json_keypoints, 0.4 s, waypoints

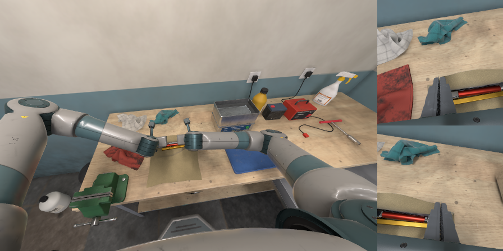R 589 -69 967, 66 1 -75, 1 -100 0, 3. L 588 110 967, 66 0 -75, 0 -100 0, 3. Base. Head -8 48. Camera 134 -11 1579, 66 -9 -75, -14 -99 0
{"right": {"points": [509.6, -69.7, 1057.2, 588.7, -57.6, 967.0, 588.8, -80.4, 966.9]}, "left": {"points": [509.6, 109.4, 1057.5, 588.4, 98.3, 967.0, 588.3, 120.9, 966.9]}, "base": [0.0, 0.0, 0.000], "head": [-0.140, 0.839]}

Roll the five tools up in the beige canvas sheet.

{"right": {"points": [478.7, -68.8, 1033.3, 568.3, -56.0, 953.6, 568.5, -80.9, 953.6]}, "left": {"points": [476.8, 106.5, 1033.3, 565.6, 94.9, 952.5, 565.5, 118.6, 952.5]}, "base": [-0.1, 0.0, 0.000]}
